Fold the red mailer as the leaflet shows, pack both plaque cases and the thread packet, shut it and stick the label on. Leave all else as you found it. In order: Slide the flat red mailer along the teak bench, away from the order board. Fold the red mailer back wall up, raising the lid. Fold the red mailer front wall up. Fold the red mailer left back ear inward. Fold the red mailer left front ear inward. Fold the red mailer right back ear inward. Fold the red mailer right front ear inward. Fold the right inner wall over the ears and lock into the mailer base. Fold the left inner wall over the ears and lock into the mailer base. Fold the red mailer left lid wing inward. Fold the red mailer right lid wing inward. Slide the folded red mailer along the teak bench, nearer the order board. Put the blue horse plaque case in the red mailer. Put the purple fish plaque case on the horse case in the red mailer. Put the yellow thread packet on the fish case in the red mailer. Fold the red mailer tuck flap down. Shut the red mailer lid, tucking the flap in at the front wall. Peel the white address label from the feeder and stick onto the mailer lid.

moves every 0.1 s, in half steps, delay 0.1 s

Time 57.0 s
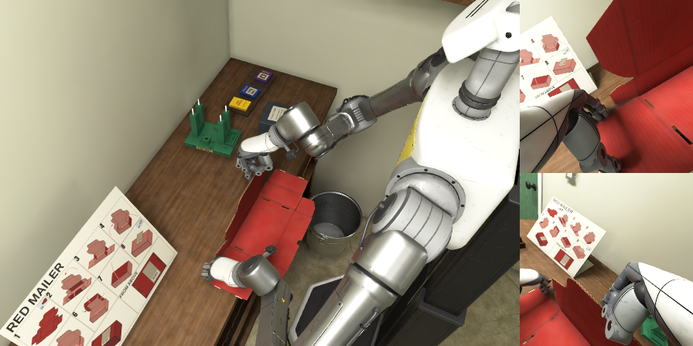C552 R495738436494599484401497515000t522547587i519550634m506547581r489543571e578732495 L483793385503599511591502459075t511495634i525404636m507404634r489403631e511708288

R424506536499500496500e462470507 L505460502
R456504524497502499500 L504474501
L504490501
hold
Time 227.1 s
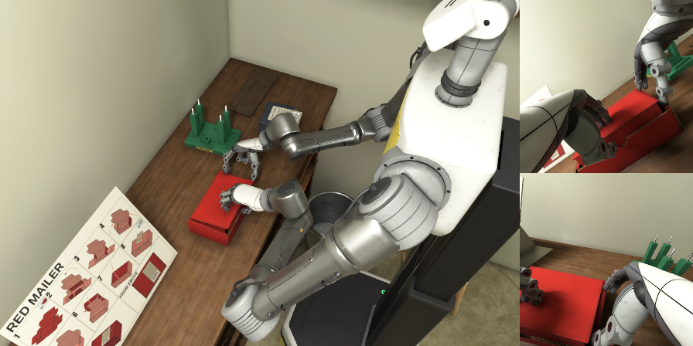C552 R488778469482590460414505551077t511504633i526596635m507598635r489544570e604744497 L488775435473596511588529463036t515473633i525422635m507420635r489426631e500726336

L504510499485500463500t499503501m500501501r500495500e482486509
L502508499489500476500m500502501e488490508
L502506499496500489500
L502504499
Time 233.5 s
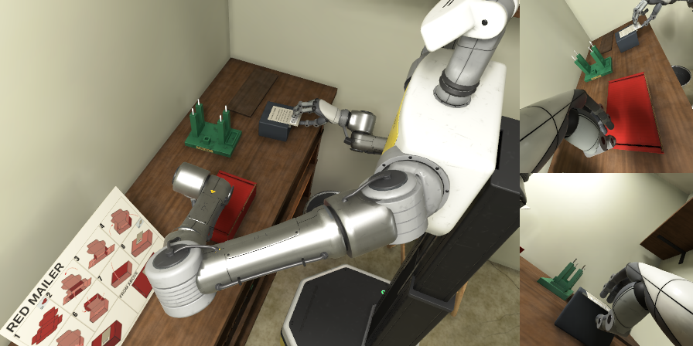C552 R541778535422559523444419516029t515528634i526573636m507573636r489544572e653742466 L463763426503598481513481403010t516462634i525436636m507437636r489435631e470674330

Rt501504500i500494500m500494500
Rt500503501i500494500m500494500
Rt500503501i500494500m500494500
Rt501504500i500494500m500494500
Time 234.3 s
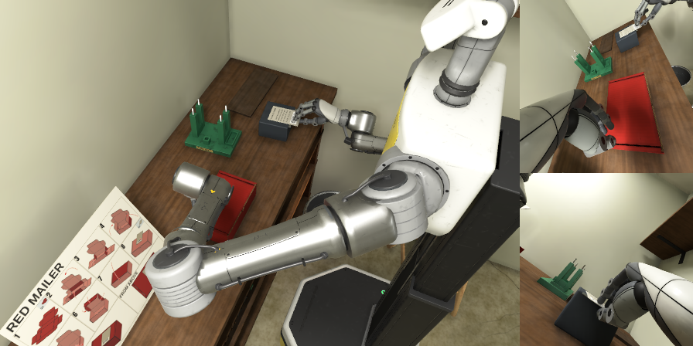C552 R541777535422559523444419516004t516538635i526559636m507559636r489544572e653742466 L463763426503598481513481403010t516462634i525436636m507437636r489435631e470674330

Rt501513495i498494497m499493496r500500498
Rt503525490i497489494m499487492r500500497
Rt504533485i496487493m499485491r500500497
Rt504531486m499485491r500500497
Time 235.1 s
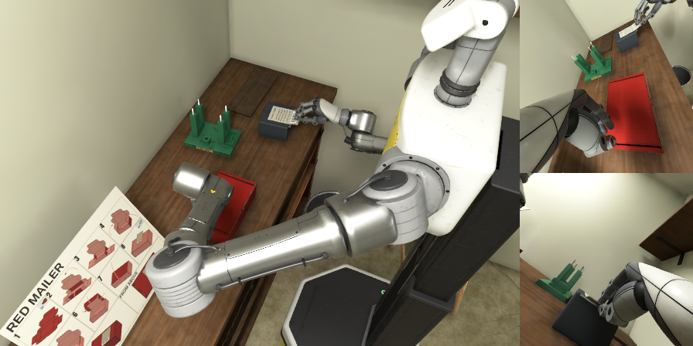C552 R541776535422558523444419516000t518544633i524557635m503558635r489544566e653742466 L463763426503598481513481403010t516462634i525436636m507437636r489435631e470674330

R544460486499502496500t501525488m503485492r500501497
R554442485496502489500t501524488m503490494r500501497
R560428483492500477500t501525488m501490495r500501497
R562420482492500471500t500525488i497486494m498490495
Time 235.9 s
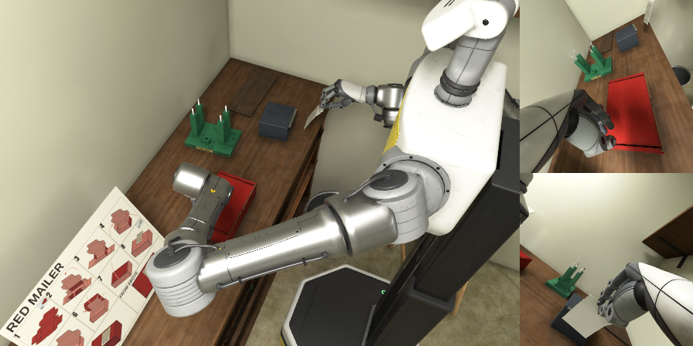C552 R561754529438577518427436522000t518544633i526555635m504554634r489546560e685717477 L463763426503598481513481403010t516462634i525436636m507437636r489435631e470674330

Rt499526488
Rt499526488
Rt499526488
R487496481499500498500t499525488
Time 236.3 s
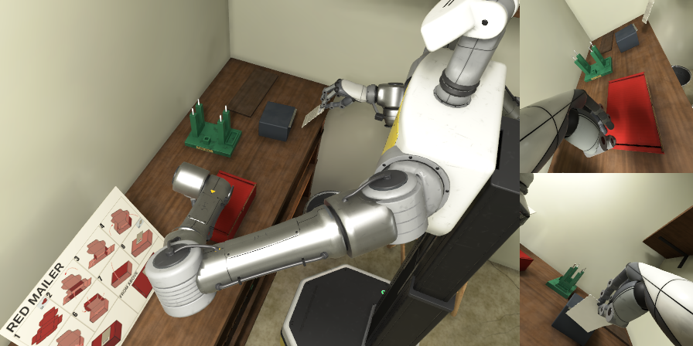C552 R561754529438577518426436522000t518544633i526555635m504554634r489546560e685716477 L463763426503598481513481403010t516462634i525436636m507437636r489435631e470674330

R457492450499500492500t499525488i496487494
R436488427498500488500t498525488
R431486419495500487500t498525488
R431486419495498487500t498525488i497486493
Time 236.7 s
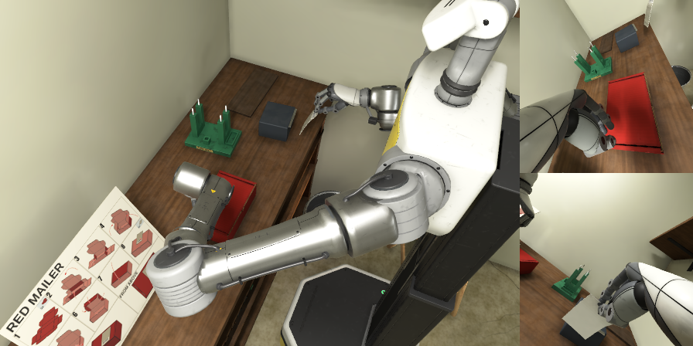C552 R553753520442580517423440522000t518544633i524555635m504553634r489546560e683718482 L463763426503598481513481403010t516462634i525436636m507437636r489435631e470674330

R433486420497498486500t497525488e440524576
R436486421497498486500t497525488i498485493e425534569
R434486422495498487500t497525489e409546554
R433486420495498487500t496525489e394554536
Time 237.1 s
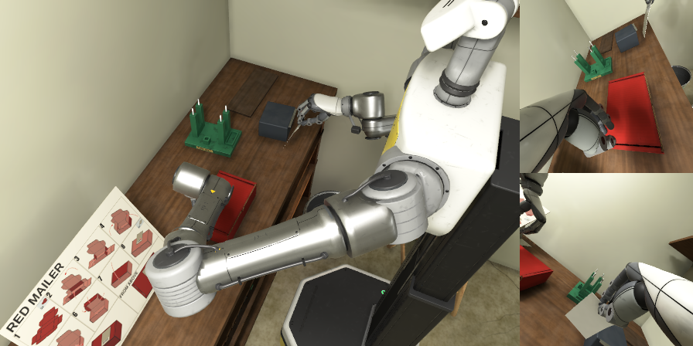C552 R538751503451586515418448524000t518544633i523556635m504553634r489546560e670724496 L463763426503598481513481403010t516462634i525436636m507437636r489435631e470674330

R433486418495498487500t496525488
R431486420495498487500t496525488i497486493
R431486420495498487500t496526488
R433486420495498487500t495526488i496487494
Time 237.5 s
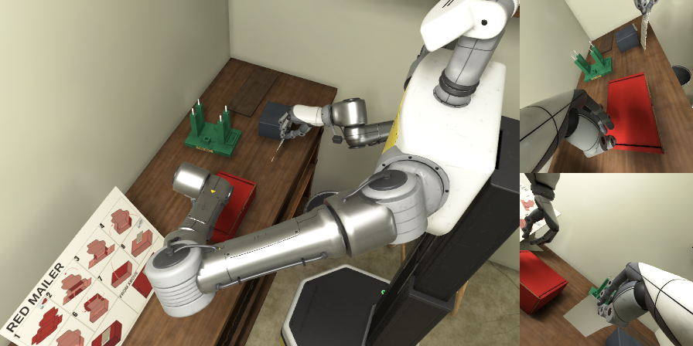C552 R525749487458590512413456524000t517544633i525555635m504553634r489546560e646737498 L463763426503598481513481403010t516462634i525436636m507437636r489435631e470674330

R433486420497498486500t496526488i494490495e363542468
R431488420497498486500t495527488
R431488420496498489500t495526488i494488494
R437496425499500503500t495526488i496486494
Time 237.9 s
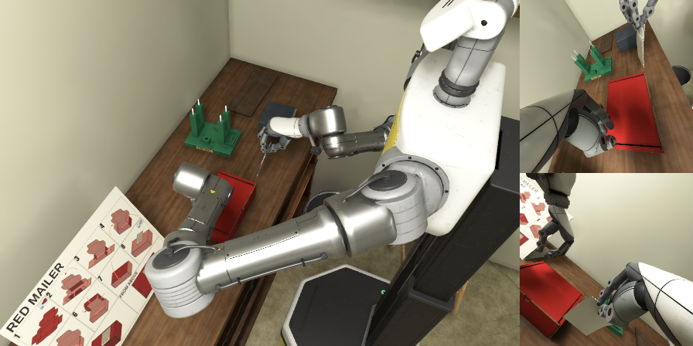C552 R508747468468594510409467524000t517543633i526555635m504554634r489546560e618747490 L463763426503598481513481403010t516462634i525436636m507437636r489435631e470674330

R445510430506504523500t495525488i496485493e468512452
R460520442512506540500t494525488e510508462
R475526460515506548500t494526488i495487493e537506472
R485532471516506552500t494525488i498485493e543502483
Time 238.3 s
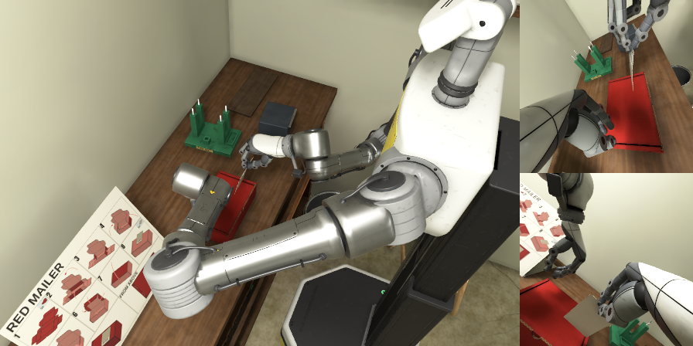C552 R494748453457589515415454525000t518544633i524555635m504553634r489546560e608750479 L463763425503598482513481403010t516462634i525436636m507437636r489435631e470674329

R489538476517504553500t494525488e530500496
R490540478516504552500t493525488e506498511
R491542480516504550500t493526488i495487494e478496521
R490540482517504549500t493526488i495488494
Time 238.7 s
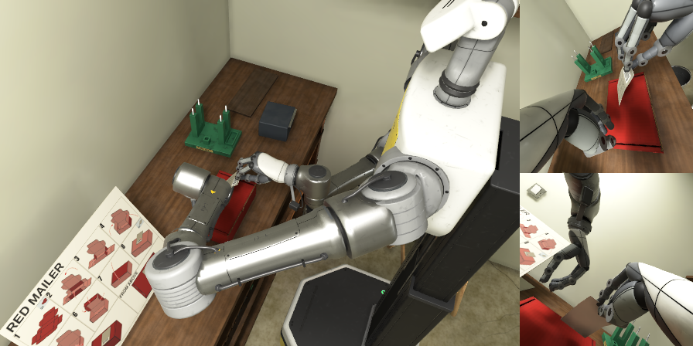C552 R490754448429564528439424521000t517543633i527554634m504554634r489546560e613750477 L463763426503598481513481403010t516462634i525436636m507437636r489435631e470674330

R490540482518504551500t493526488i495488494
R493530486512502540500t493526488
R498514494507498519500t493526488
R503504501t492526488
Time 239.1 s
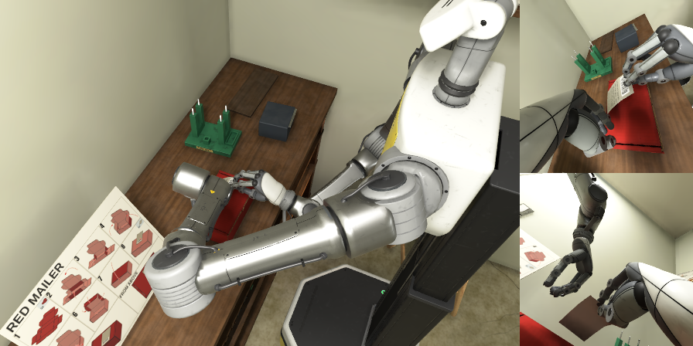C552 R486760444413532537470405513000t517543633i526554634m504554634r489546560e602749478 L463763426503598481513481403010t516462634i525436636m507437636r489435631e470674330

Rt492526488i496487494
Rt492526488
Rt492526488
Rt492526488
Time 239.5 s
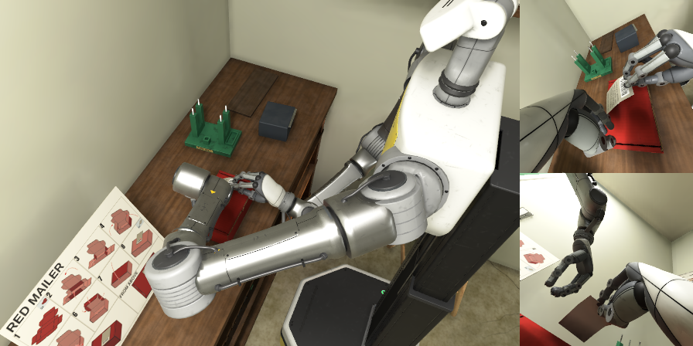C552 R486760444412530537472405511000t517543633i527554634m504554634r489546560e602749478 L463763426503598481513481403010t516462634i525436636m507437636r489435631e470674329

R503500503t492526488 L501498502
R503500503t491526488
Rt491526487i494487493
Rt491526487
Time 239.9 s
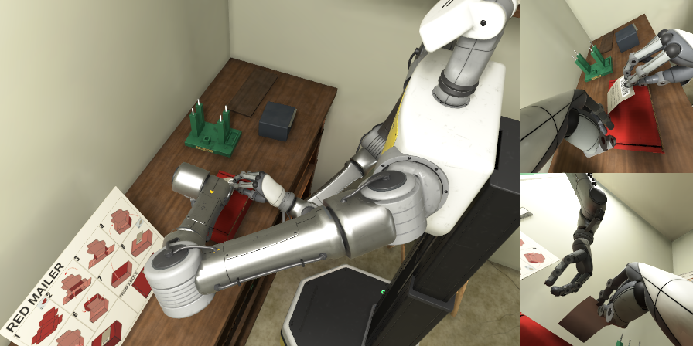C552 R486761444412531537472405511000t517543633i527554634m504554634r489546560e602749479 L463763426503598481513481403010t516462634i525436636m507437636r489435631e470674330

Rt491526488
Rt491525488i499484493
Rt491525488i500484492e477494519
Rt491525488e454486538
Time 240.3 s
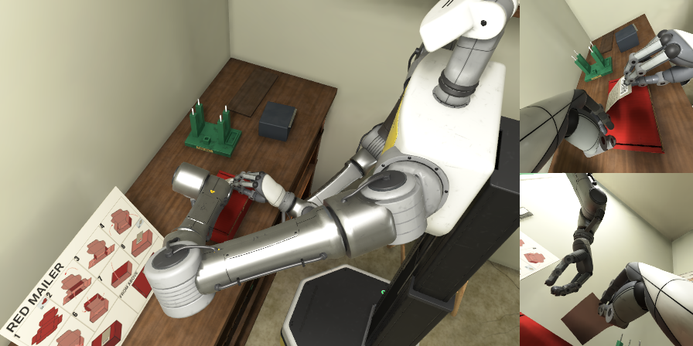C552 R486761444412531537472405511000t518544633i522556635m504552633r489546560e602749479 L463763426503598481513481403010t516462634i525436636m507437636r489435631e470674330

Rt491526488i494487494e443482544
Rt491527488i493489495e440480540
Rt491526488i495488494e439476537
Rt491526488i498484492e448480527
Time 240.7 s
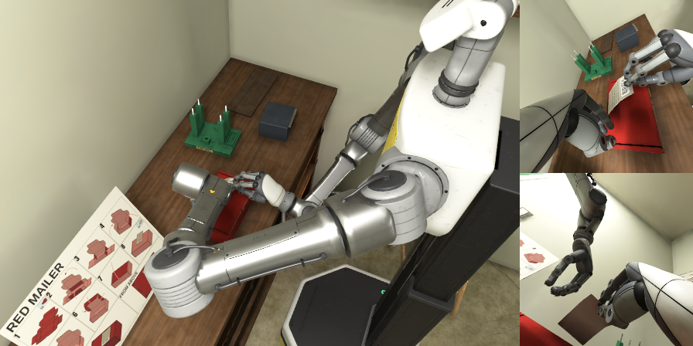C552 R486761445412530536472405511000t517543633i523555635m504553634r489546560e591746488 L463763426503598481513481403010t516462634i525436636m507437636r489435631e470674330

Rt491525488 Le496494508
Rt491526488i495486493
Rt491526488 L503498501
Rt491526488
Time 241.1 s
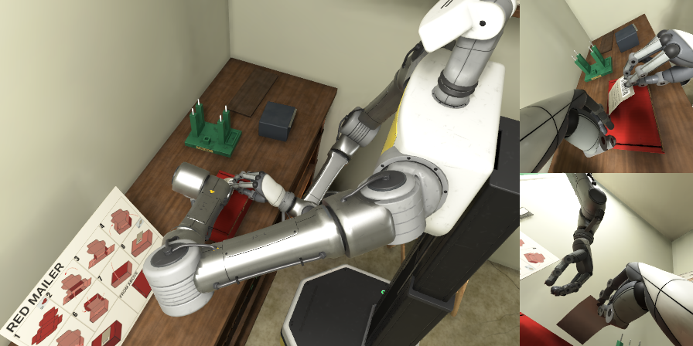C552 R486761445412530537472405511000t517543633i524554634m504553634r489546560e585743491 L463763426503598481513481403010t516462634i525436636m507437636r489435631e470673330

Rt491525488i502484492
R502508499500510500500t491525488m501493496
R504524494500526500500t491525488
R509538490500526500500t491526488i495487494m501490494
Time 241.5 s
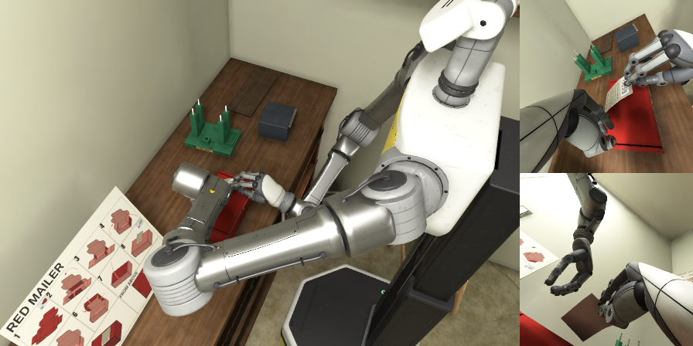C552 R486761445412531538472405511000t517543633i524555634m504553634r489546560e585744489 L463763426503598481513481403010t516462634i525436636m507437636r489435631e470673330

R514542491500514500500t491527488i494490495
R517546494t491526488i495488495
R516546497t491526488i498485493
R512534498t491525488i498484492
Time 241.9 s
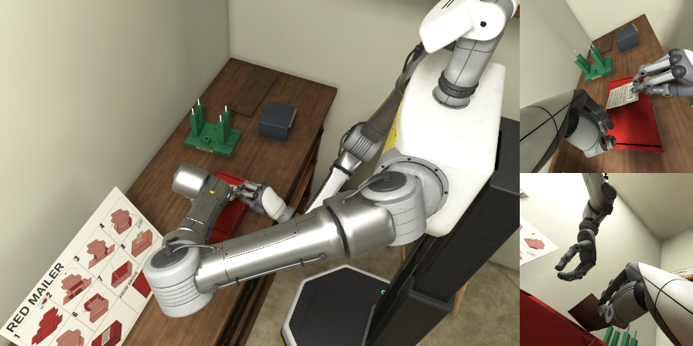C552 R488771443419530549474405515000t517543633i523555635m504553633r489546560e586747478 L463763426503598482513481403010t516462634i525436636m507437636r489435631e470673330

R506514500t491526488
Rt491526488
Rt491525488
Rt491525488
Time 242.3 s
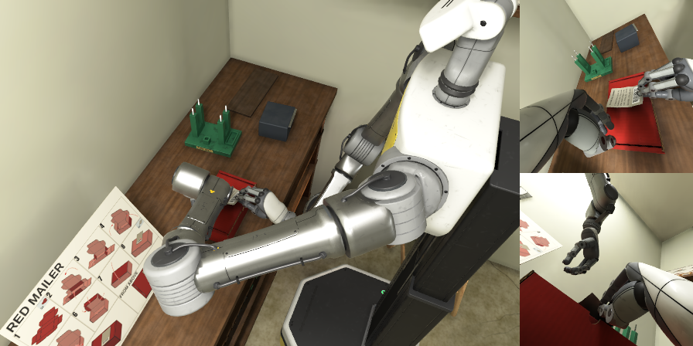C552 R490775443419530549474405515000t517543633i521555634m504552633r489546560e586747475 L463763426503598481513481403010t516462634i525436636m507437636r489435631e470673330

R504496501498496501500t491525488i500483492
R505490502498488501500t491525488
R506490504500482500500t491525488i499484492
R504496505500482500500t491526488i496488494m502490494
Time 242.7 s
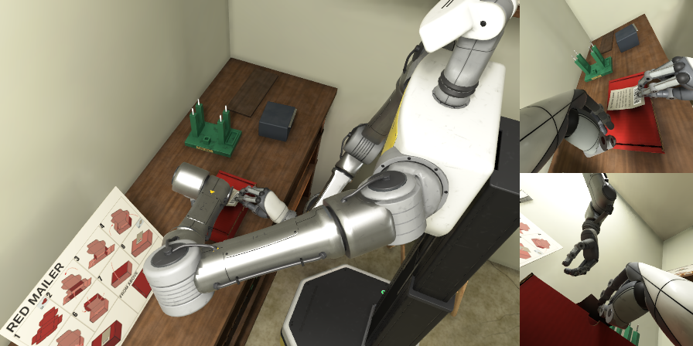C552 R490774442417531546473405515000t517543633i526553634m503553634r489546560e587747478 L463763426503598482513481403010t516462634i525436636m507437636r489435631e470673330

R504502505500488500500t491527488i496488494
R503506501t491526488i497486493m501491495
R503506501t491526488i496487494m500493497
Rt491526488i498486493
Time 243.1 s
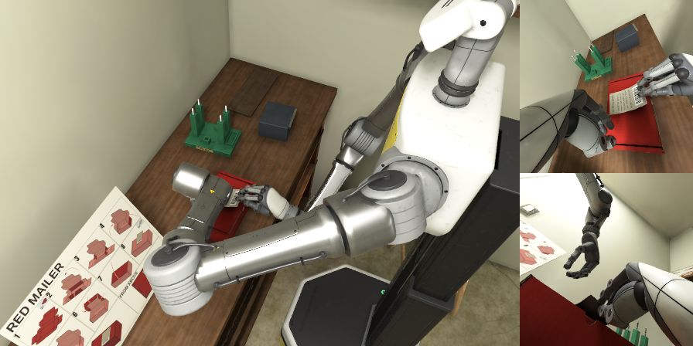C552 R490775443413531538471405512000t517543633i524554634m506553634r489546560e587746483 L463763426503598481513481403010t516462634i525436636m507437636r489435631e470673330

Rt491525488i500484492m501493496
Rt491525488i496487494
Rt491525488i496488494
Rt491525489i498487494m499492496
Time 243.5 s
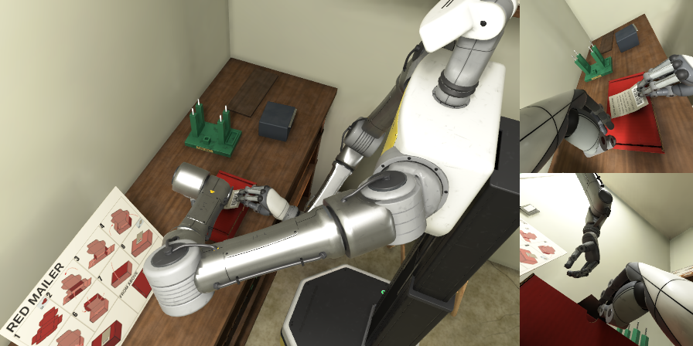C552 R490775443413531538472405512000t518543633i524554634m507555635r489546560e587746483 L463763426503598482513481403010t516462634i525436636m507437636r489435631e470673330

Rt491525489i496488494
R502496499t491525489
Rt491525489i495489495
Rt491525489
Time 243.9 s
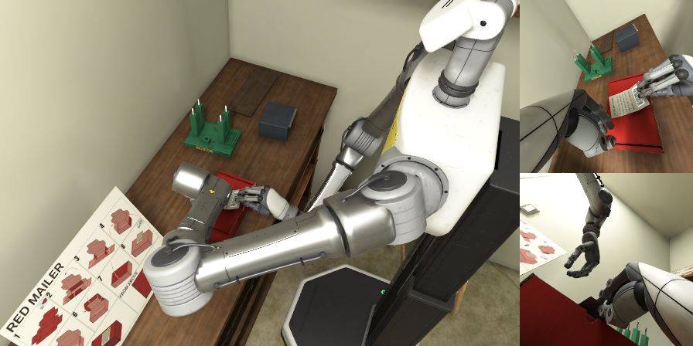C552 R490775443413531538472405512000t518544633i527553634m508555635r489546560e587746483 L463763426503598481513481403010t516462634i525436636m507437636r489435631e470673330

Rt491525488
Rt490524488i496487493
Rt490524489m498491495
R502500499500504500500t491524489i495488494
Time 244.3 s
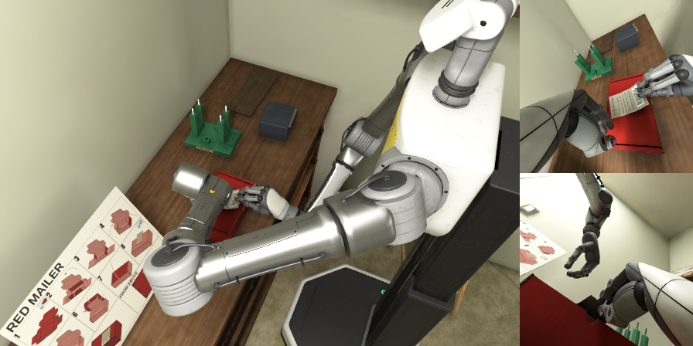C552 R490775443413531538471405512000t518544633i527554634m508556635r489546560e587746483 L463763426503598481513481403010t516462634i525436636m507437636r489435631e470673330

R502498499500510500500t491524489i494490495
R502498499500512500500t491524489i494489495m499490495
R501498497500510500500t490524489i497487494m499489494
R502500499500510500500t491524489i497486494
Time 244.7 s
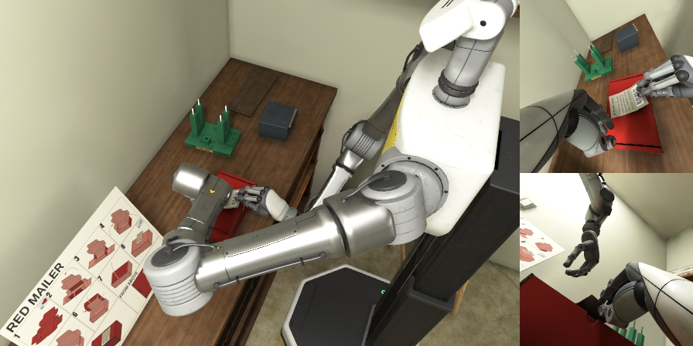C552 R490775443415531542472405514000t518544632i525554634m507556635r489546560e587747480 L463763426503598481513481403010t516462634i525436636m507437636r489435631e470673330

R502498499500510500500t491524489
Rt491524489i495489495
Rt491525489
R503500501501502502500t491524489
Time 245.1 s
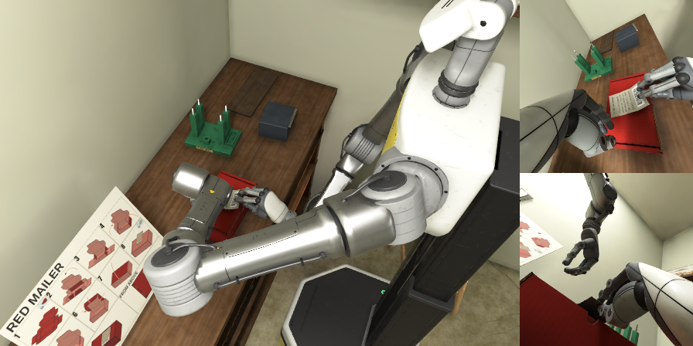C552 R490775443418531548473405516000t518544633i527553634m508556635r489546560e587747476 L463763426503598481513481403010t516462634i525436636m507437636r489435631e470673330

Rt491524489i496487494
Rt491524489
Rt491524489i497486493 L507506502498502501500
Rt491524489 L515536507498508501500
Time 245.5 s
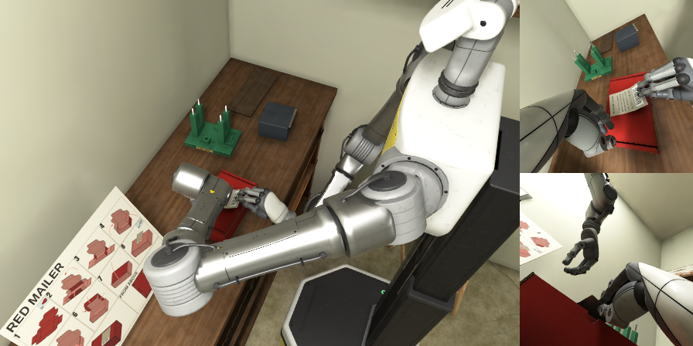C552 R490775443418530549474405515000t518544633i524554635m507556635r489546560e587747476 L463763426503598482513481403010t516462634i525436636m507437636r489435631e470673330

Rt491524489 L523562511500510500500
R503498501t491524489 L517560507501508502500
Rt491524489i497487494 L510542503
Rt491524489 L504530501
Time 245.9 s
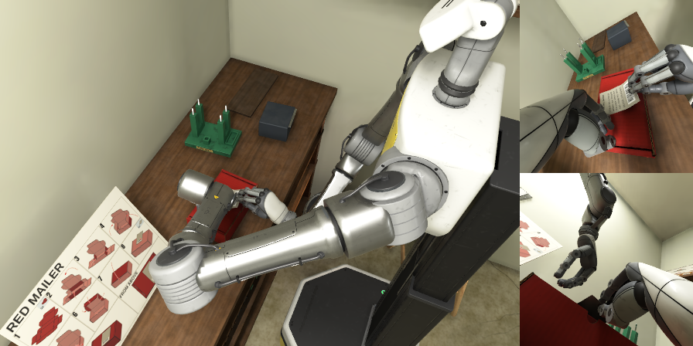C552 R490775443418531549474405515000t518544633i524554634m507556635r489546560e587747476 L466772427502598481508481402010t516463634i525436636m507437636r489435631e471680333

Rt491524489 L504522501
Rt491524489m498489493
Rt491524489 L503510497m500498500
Rt491524489m498488493 Li501497501
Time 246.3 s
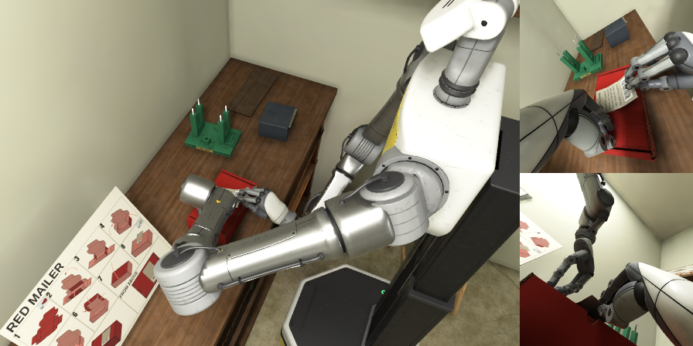C552 R490775443418530549474405515000t518544633i524554635m507556635r489546560e586747475 L466777428501598481507481402008t516463634i524439635m507438635r489435631e472683334

Rt491524489m499487492 Li501496501m500497501
R499496503499500498500t491524490m500486492 Li501495501
R487490507496498495500t491524489m502484490e491494516 Lm500497501
R477484508494496489500t491524489i497486493m502487492 Li501494502
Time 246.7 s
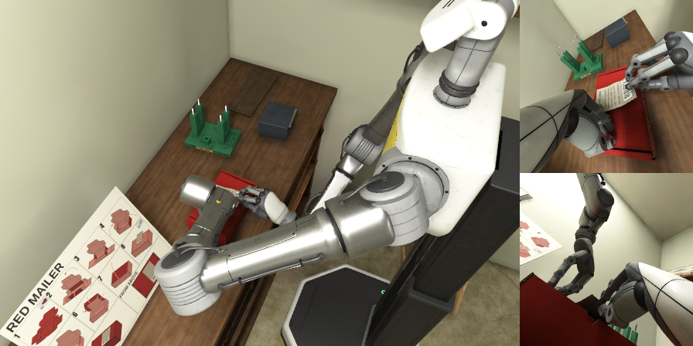C552 R490775443418531549473405515000t518544633i524555635m503553634r489546560e587747476 L466778428501598482507482402008t516463634i524439634m506437634r489435631e472684334

R477480506493496487500t491525489m501489494 Lm500497502
R481474507493496487500t491525489i498484492m500491495 Li502493502
R483466506494494489500t491524489i500482491m500493496 Li502493503
R485466505495494491500t491524489i500481491 Li502492503m500496502
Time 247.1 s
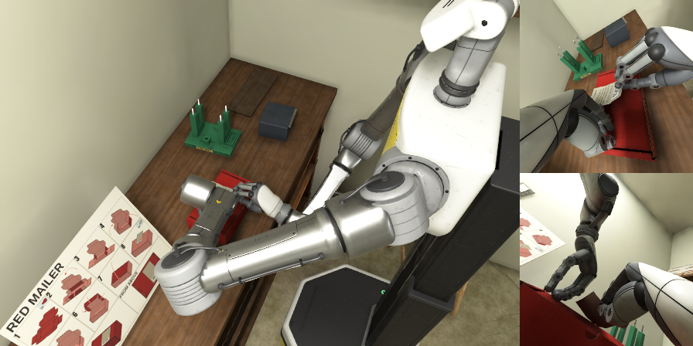C552 R485771444420540545464409519000t518544633i520556635m506552633r489546560e585746481 L466778428501598482507482402009t516463634i524439634m506437634r489435631e472684334

R491478503496498495500t491524489i500482491
Rt491524489i498484492m499493496 Lm500496502
Rt491524489i497486494 Li502491502
Rt491524488i497488494m499491495 Li502490502
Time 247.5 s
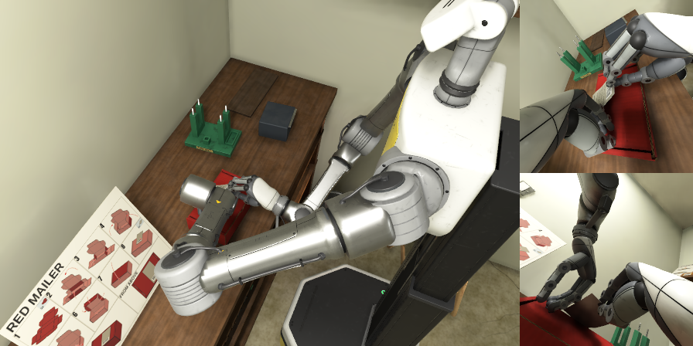C552 R483767445421545542460411521000t518544633i525554634m507554634r489546560e585745484 L466777428501598482507482402009t516463634i525439635m506437635r489435631e472684334

R503498501t491525489i496491496m499488494 Li502490503
R504488501502504506500t491524488i497487493m499490494
R504478501506510511500t491524489i496488494 Li501490503m500496503
R506478500507514513500t491524489i497487494m500489494 Li501489503
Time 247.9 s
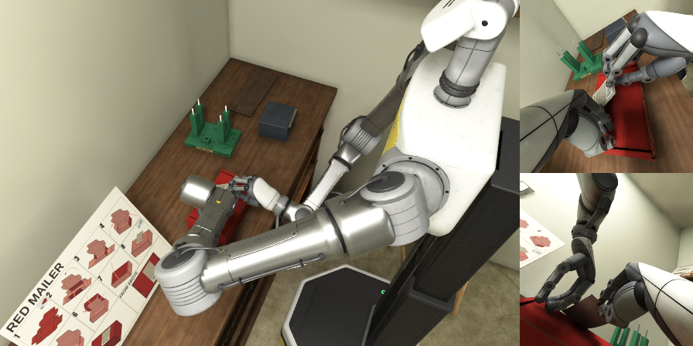C552 R483766445421543543462410521000t518544633i525555635m505555634r489546560e585745484 L466777428500598482507482402009t516463634i525438635m506437635r489435631e472683334

R506480500507516513500t491524489i498484492
R504486501508516512500t491524489i497484493 Li502488503m501496502
R503492501508514510500t491524489i497486493
R503496501504508505500t491524489i498484492 Lm501496502
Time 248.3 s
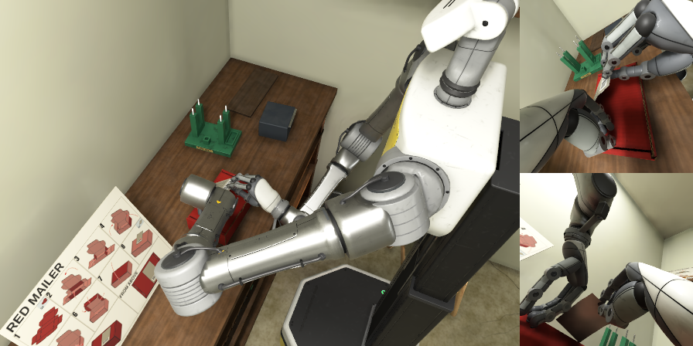C552 R484762445423534554472406519000t518544633i523556635m505554634r489546560e583746478 L466777428500598482507482402009t516463634i524438635m506436635r489435631e472683334

R503498501501504502500t491524489i499481491m500492495 Li502488503
Rt491524489i497487494m500490494 Li502487503
Rt491524489i496490496
R503502501t491525489
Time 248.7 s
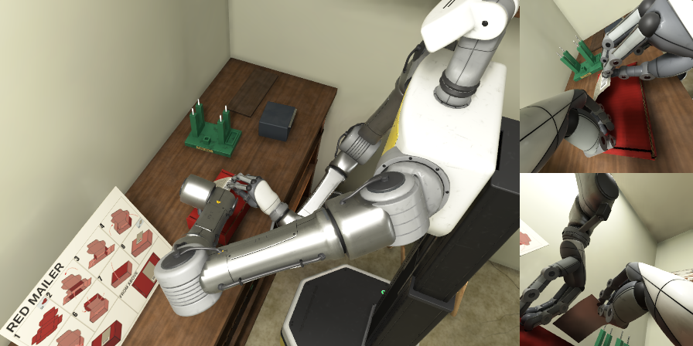C552 R484761445424531557476405518000t518544633i527554634m506555635r489546560e582746476 L466777428500598482507482402009t516463634i525438635m507436635r489435631e472683334

R504512501500504500500t491524489i496489495 Li502486503
R508520497500508500500t491524489i496487493
R509524497t491524489
R511524496t491524489i497486493 Li502485503
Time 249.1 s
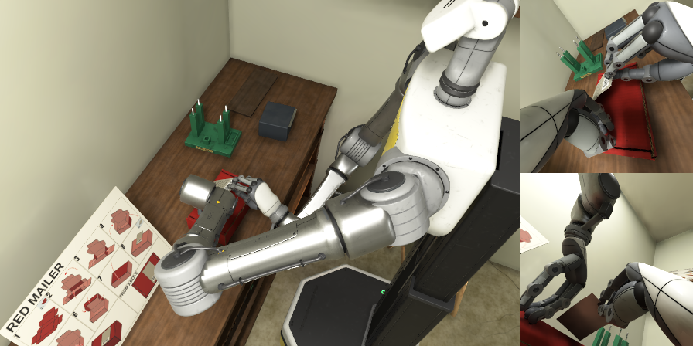C552 R485764445426530560476405519000t518544633i525555635m506554634r489546560e582746473 L466777428500598482507482402010t516463634i525438635m507436635r489435631e472683334

R513522495t491524489i498484492 Lm500496502
R513522495t491524489
R513524495t491524489i497486494
R513524495t491524489
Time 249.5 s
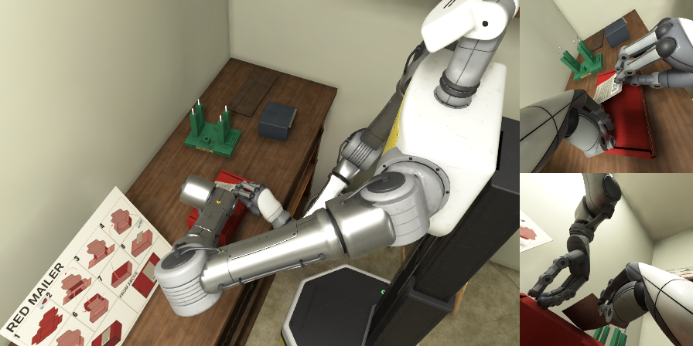C552 R488769444426530560476405519000t518544633i525555634m506554634r489546560e584747470 L466777428500598482507482402010t516463634i525437635m506436635r489435631e472683334

R513522495t491524489
R512520498t491524489 Li502485503
R506512500t491524489
R503504501t491524489 Li502484502
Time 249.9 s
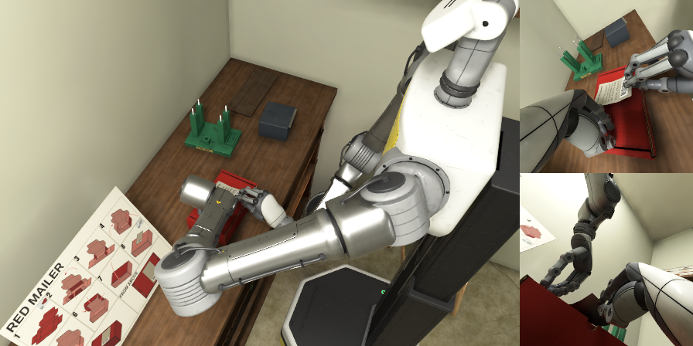C552 R490774442426530560476405519000t518544633i525555635m506554634r489546560e585748467 L466777428500598482507482402010t516463634i525437635m506436635r489435631e472683334

Rt491524489 Lm500497502
Rt491524489
Rt491524489 L503504501
Rt491524489 L505474515i502487503
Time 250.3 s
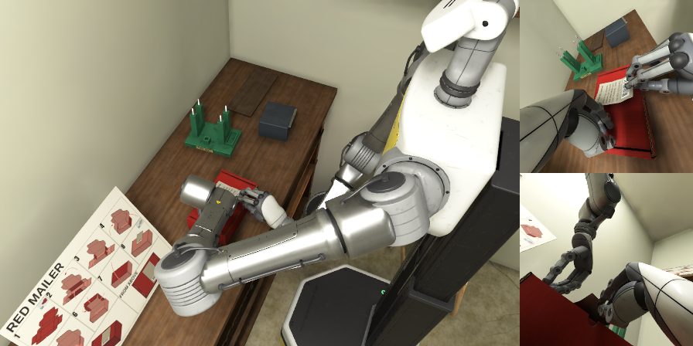C552 R490775442426531560476405519000t518544633i525555635m506554634r489546560e585748467 L466777428500598482507482402011t516463634i525435635m506436635r489435631e472683334

Rt491524489 L510450539499502498500i502489503
Rt491524489i497486493 L514458569i500504500m500501499
Rt491524489 L519484589498504501500i499512498m500503498e489500582
Rt491524489m500490495 L521508588i498512498e495512589
